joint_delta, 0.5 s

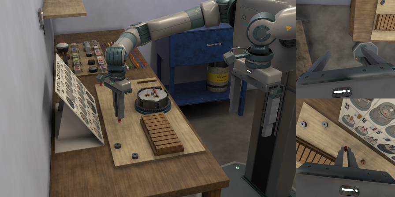R joints 74 25 -78 84 -105 93 42, 671 -124 879, 1 0 -100, 26 -96 0, 15. L joints -26 121 27 124 112 -73 45, 455 392 1080, 0 0 -100, 0 -100 0, 128. Torso joints 717. Base. Camera 1021 976 1552, -36 -81 -46, -91 41 -2

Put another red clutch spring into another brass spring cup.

R524613537704565566589486 B500500500
